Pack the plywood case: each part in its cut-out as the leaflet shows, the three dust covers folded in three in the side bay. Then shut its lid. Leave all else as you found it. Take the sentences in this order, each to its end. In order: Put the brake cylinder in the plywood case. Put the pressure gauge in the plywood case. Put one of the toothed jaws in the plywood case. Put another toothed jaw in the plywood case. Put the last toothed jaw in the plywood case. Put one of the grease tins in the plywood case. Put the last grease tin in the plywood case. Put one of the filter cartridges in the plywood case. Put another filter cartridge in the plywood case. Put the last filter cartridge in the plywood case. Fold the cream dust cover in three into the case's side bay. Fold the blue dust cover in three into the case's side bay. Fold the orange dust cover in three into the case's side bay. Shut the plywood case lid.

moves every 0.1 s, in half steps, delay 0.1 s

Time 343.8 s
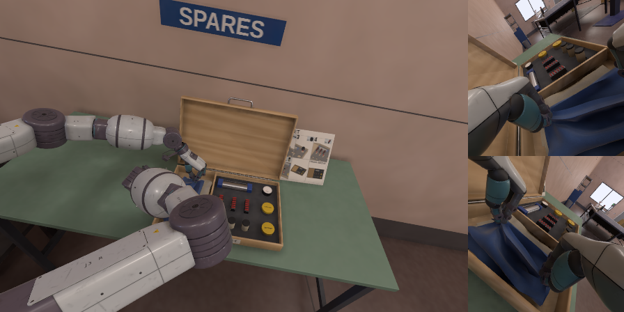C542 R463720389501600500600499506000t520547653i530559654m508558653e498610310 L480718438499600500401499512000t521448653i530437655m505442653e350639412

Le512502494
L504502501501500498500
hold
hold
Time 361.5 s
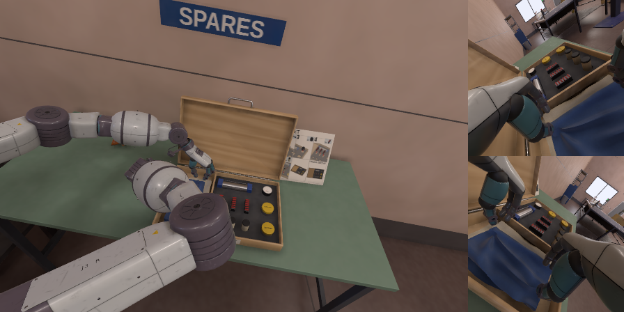C542 R465711389497600500600503498041t521526653i530588655m506588654e499605307 L486709438500600500401500513025t521465653i529420655m506419654e355634411

R488506503500500510500i500495500m500495500
R488506503500500510500t500503500i500495500m500495500
R488506503500498510500t500504500i500495500m500495500
R489508502500498510500t500505500i500495500m500495500
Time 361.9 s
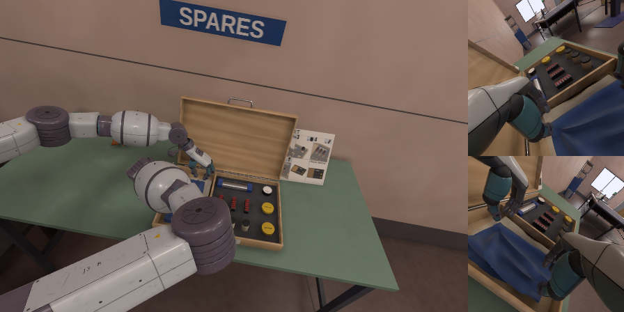C542 R462713389491600500600509498032t521530653i530583655m506583654e500606306 L486709438500600500401500513025t521465653i529420655m506419654e355634411

R489508502500500510500i500495500m500495500e502502497
R488508503501500508500t500505500i500495500m500495500
R488508503501500508500t500505500i500495500m500495500
R488512503t500505500i500495500m500495500
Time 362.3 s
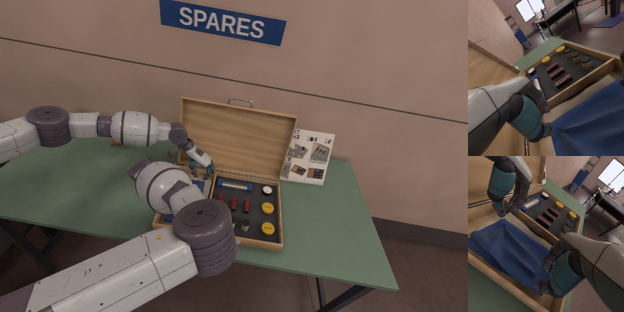C542 R459714390484599500599516499019t522536653i530576655m506576654e501608305 L486709438500600500401500513025t521465653i529420655m506419654e355634411

R486516502500500503500t500505500i500495500m500495500
R486516502t500505500i500496500m500496500
R486516502t500505500
R486518502t500505500
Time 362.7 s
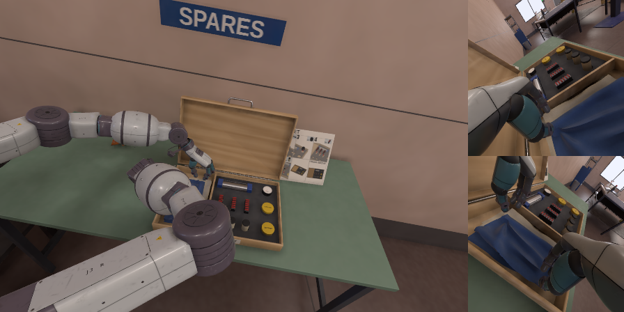C542 R457717390483598500598517499009t522542653i530571655m506571654e500609306 L486709438500600500401500513025t521465653i529420655m506419654e355634411

R486518499t500504499i500496499m500498500
Rt499501500i500499500m500499500
R497502500t499501500
Ri500502500m500501500
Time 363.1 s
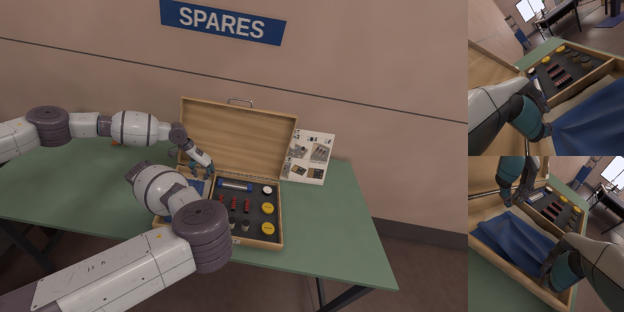C542 R455720390483598500598517499003t522545653i530569654m506569654e499612308 L486709438500600500401500513025t521465653i529420655m506419654e355634411

Ri500501500
R500502500
R506506499
R513508499
R516510499
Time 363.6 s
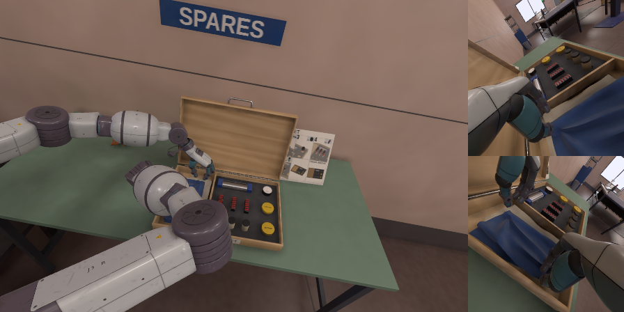C542 R456721390482598500598518499003t521546653i530570654m506570654e499612308 L486709438500600500401500513025t521465653i529420655m506419654e355634411

R514510498e502498494
R514512498
R516510499
R514516495
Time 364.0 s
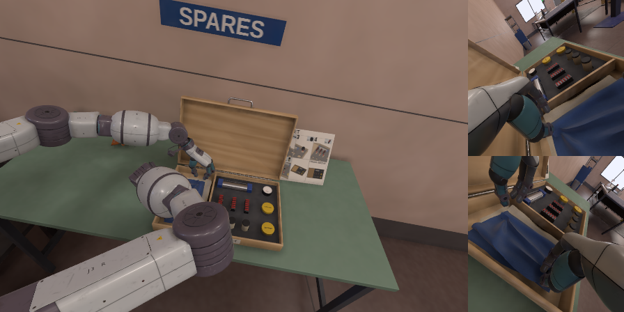C542 R459723390482598500598518499003t521546653i530570654m506570654e500613307 L485709438500600500401500512025t521465653i529420655m506419654e355634411

R514510498
R516504499
R517502497
R518500498
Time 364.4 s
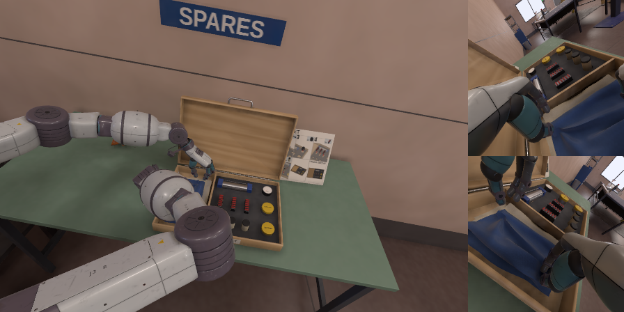C542 R462724390482598500598518499003t521546653i530570654m506570654e501614305 L486709438500600500401500513025t521465653i529420655m506419654e355634411

R518500498
R518500498
R518500498
R517500497
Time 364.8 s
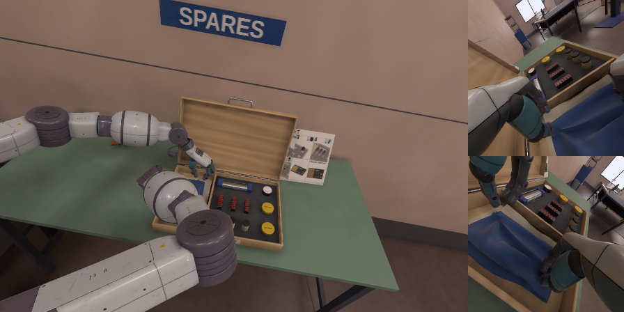C542 R466725389482598500598518499003t521546653i530570654m506570654e502614303 L486709438500600500401500513025t521465653i529420655m506419654e355634411

R517498497e504492495
hold
R503500500
hold
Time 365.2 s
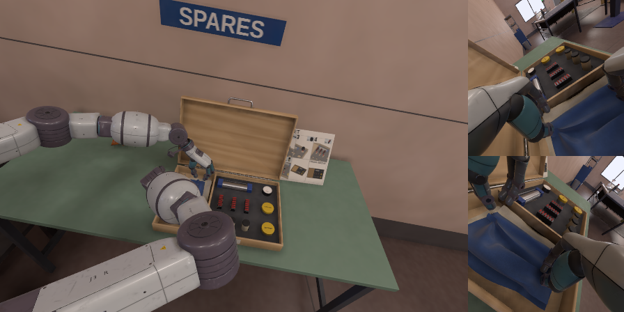C542 R468725389482598500598518499003t521546653i530570654m506570654e503613302 L486709438500600500401500513025t521465653i529420655m506419654e355634411

hold
hold
hold
R508498499
R516496499
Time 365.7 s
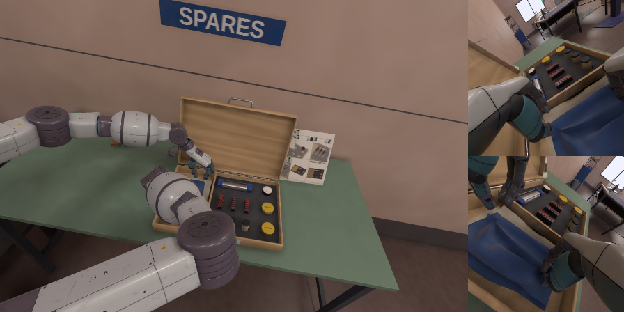C542 R468724389483598500598517499003t521546653i530570654m506570654e503613301 L486709438500600500401500513025t521465653i529420655m506419654e355634411

R518484498
R514468498
R503448500500498493500
R493436500499496487500e491460509
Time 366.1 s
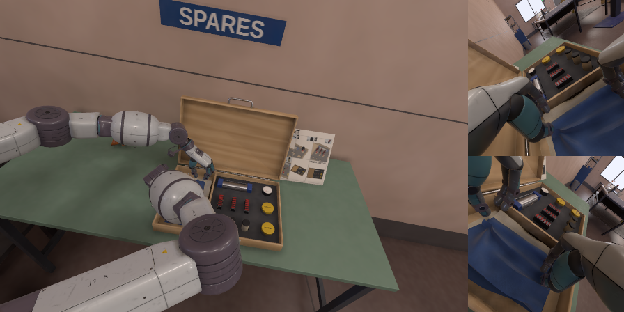C542 R472718389484599500599516500003t521546653i530570654m506570654e504610299 L486709438500600500401500513025t521465653i529420655m506419654e355634411

R487430501499494484500e488452513
R489434502499494484500e487452511
R493460500498496489500e493472507
hold
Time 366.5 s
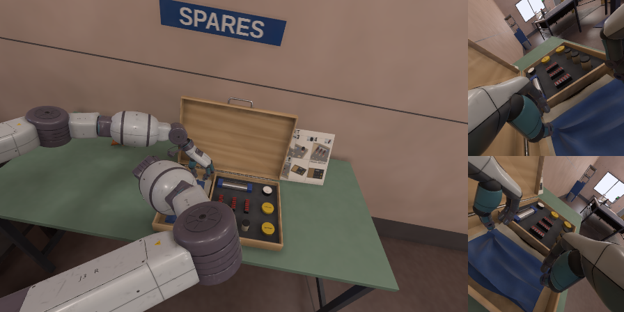C542 R470706389494600500600506503003t521546653i530570654m506570654e502602300 L485709438500600500401500512025t521465653i529420655m506419654e355634411

hold
hold
hold
hold
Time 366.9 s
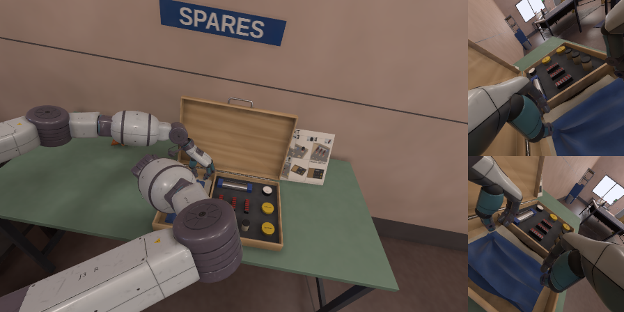C542 R470705389495600500600505503003t521546653i530570654m506570654e502601301 L486709438500600500401500513025t521465653i529420655m506419654e355634411

R498500499
R498502499
hold
hold
